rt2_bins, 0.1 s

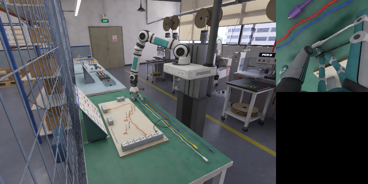R 360 -353 814, 0 0 -100, 100 10 0, 13, tips 0 -14 146, 113 -37 129, 9 12 146, -9 12 146, -113 -36 129. Base. Camera 883 987 1443, -36 -86 -36, -92 40 -4

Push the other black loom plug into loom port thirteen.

0 128 128 128 128 128 128 255 128 136 122 126 129 131 123 122 123 132 121 123 130 129 130 128 128 128
